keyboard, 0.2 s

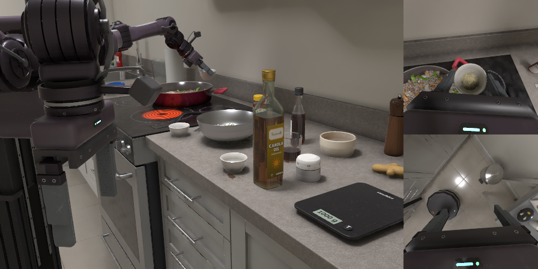R -145 218 431, 0 100 0, -17 0 -99, 110. L 15 253 1817, 66 71 26, 30 7 -95, 75. Base. Camera 426, -1 29 96, 100 4 0

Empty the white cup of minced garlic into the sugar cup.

L> a43 f3 w31 i9 e6 j2 x10
